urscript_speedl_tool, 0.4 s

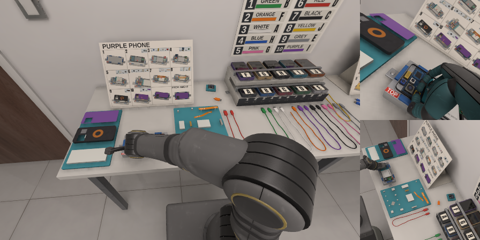R -177 532 331, -26 96 -4, -4 3 100, 2, tips 16 27 90, 17 46 91, 6 37 53. Base. Head -5 48. Camera 556, 0 74 67, 100 0 0

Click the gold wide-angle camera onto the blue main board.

speedl(in_tool([-0.002, 0.001, 0.008, 0.00, 0.00, 0.00]), a=5)
rq_move(255)
set_thumb([0.000, 0.000, 0.000])
set_index([0.000, 0.000, 0.000])
set_middle([0.000, 0.000, 0.000])
set_base([0.000, 0.000, 0.000])
set_head([0.00, 0.00])
